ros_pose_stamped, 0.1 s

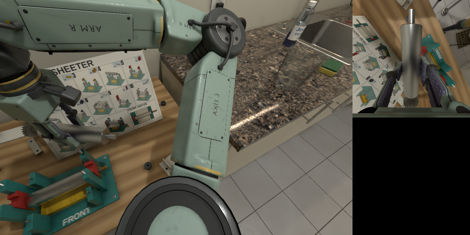R 422 258 1032, 1 0 -100, -100 9 -1, 39. Base. Head 2 52. Camera 231 2 1340, 62 2 -79, 3 -100 0
pose: {position: {x: 0.4225, y: 0.2582, z: 1.0325}, orientation: {x: -0.674, y: 0.738, z: -0.004, w: 0.005}}
gripper: {position: 0.0387}
base: {forward: 0.0000, left: 0.0000, turn_left: 0.000}
head: {pan: 0.027, tilt: 0.907}

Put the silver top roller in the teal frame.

pose: {position: {x: 0.4128, y: 0.2645, z: 1.0375}, orientation: {x: -0.693, y: 0.721, z: -0.004, w: 0.006}}
gripper: {position: 0.0306}
base: {forward: 0.0000, left: -0.0001, turn_left: 0.000}
